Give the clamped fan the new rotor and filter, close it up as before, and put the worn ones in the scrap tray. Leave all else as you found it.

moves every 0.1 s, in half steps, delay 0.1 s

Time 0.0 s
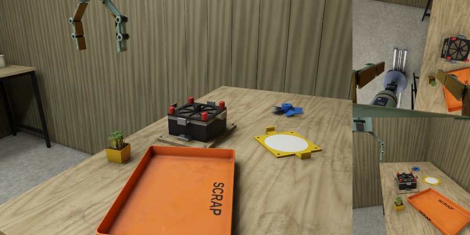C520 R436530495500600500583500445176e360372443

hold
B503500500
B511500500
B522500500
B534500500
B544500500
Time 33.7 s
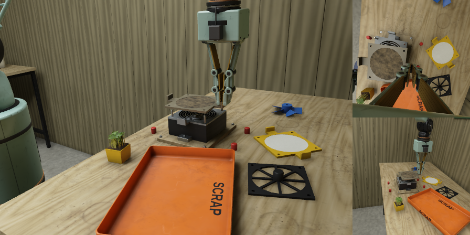C520 R530562452500600501587500451005e447393457

R480502395497480500500
R481508396496480501500
R481514396496480501500
R484524399496480501500
R483534405497482500500
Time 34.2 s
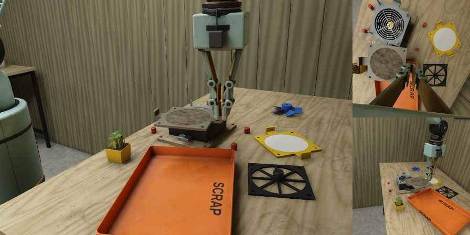C520 R525564425500600501595500469005e446394442

R486548422497484500500
R488558441497488500500
R495552466496494501500
R498540487496498501500
R499524498
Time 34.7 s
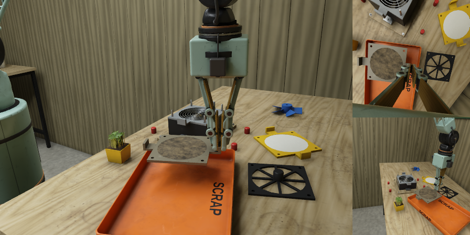C520 R522577409500600501598500479005e451401432

R500516500
hold
hold
hold
R498514501
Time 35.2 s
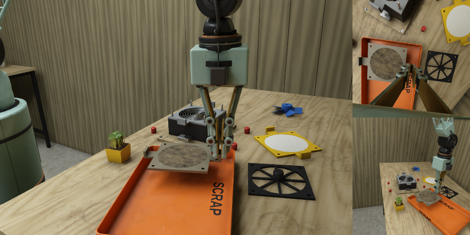C520 R522579409500600500598500479005e452402432

R500530503
R501542502
R500542500
R500536500
R500526500
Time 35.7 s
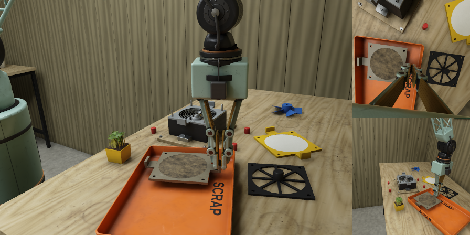C520 R522589409500600500598500479005e458407431

R500514500
R500510500500500500510
R500504500500500500508
hold
hold
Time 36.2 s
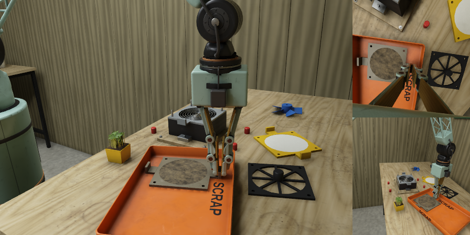C520 R522591409500600500598500479014e459409430

hold
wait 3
R500484500
R500466500
R500452503500498500500
R502446509500496500500
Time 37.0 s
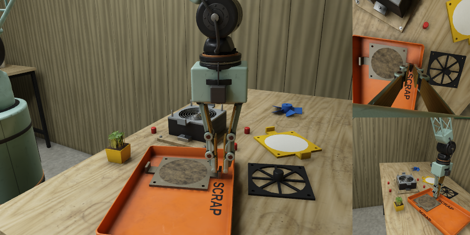C520 R522586409500600500598499479014e455405431

R501438534501486502500
R502434562501476502500
R504444585500468503500
R506460594498464501505
R505474599501462502500
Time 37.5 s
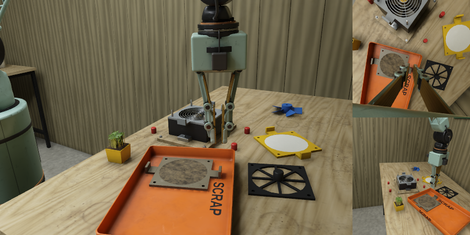C520 R523571423500600499600500498014e448396444

R504480598503462500500
R504486598503462500500
R503490600503462500500
R505492599503462500500
R505494599503462500500
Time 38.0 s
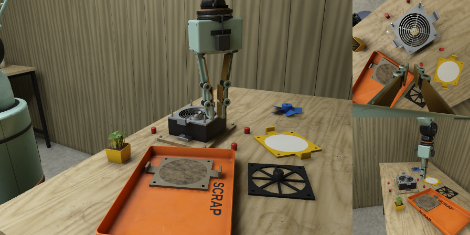C520 R524567449500600499595500532019e447392459

R505498599503462500500
R505500599503462500500
R505500596504462502500
R505502599504462502500
R504506598503462500500
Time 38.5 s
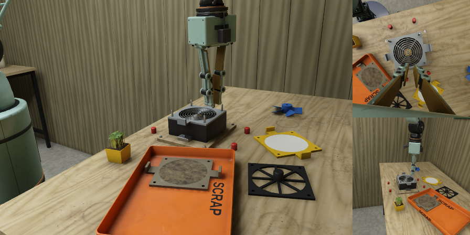C520 R525566474500600499578501563019e448393474

R504510595503462500500
R505516582504468499500
R504526565504476499500
R501532537504486499500
R500534513
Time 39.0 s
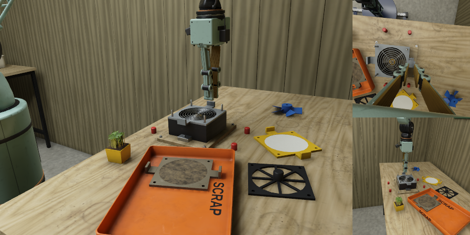C520 R526570496500600499557501582019e451396485

R500524500
R502516499
hold
R500502500500500500500
hold
